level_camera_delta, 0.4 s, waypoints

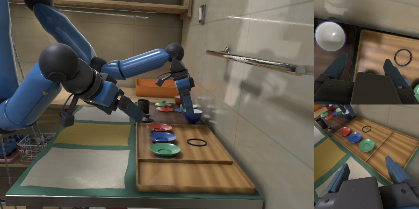R -74 185 723, 50 57 65, 79 0 -61, 94. L 138 261 1150, 31 95 2, 6 0 -100, 94. Base. Camera 1159, 1 22 98, 100 -6 0

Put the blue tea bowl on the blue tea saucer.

R500500500 L529502598500498496500
